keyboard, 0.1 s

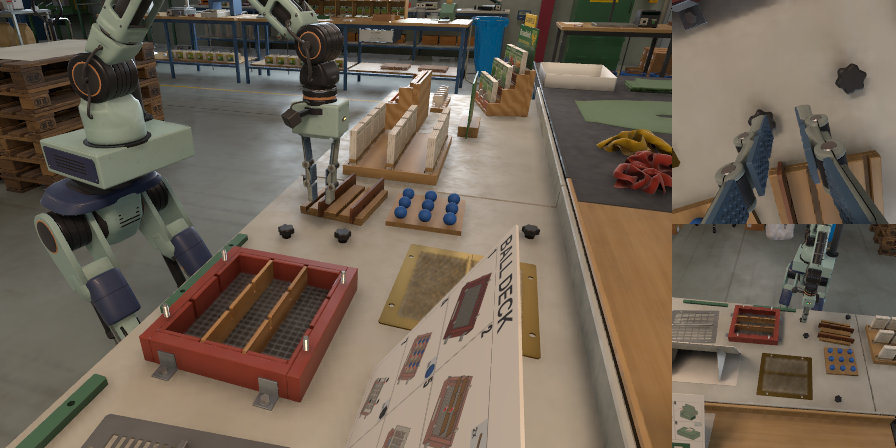R -29 377 866, 0 100 0, -93 0 37, 25. Base. Camera 500, 0 46 89, 100 0 0

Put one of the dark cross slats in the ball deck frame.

> d6 r1 w27
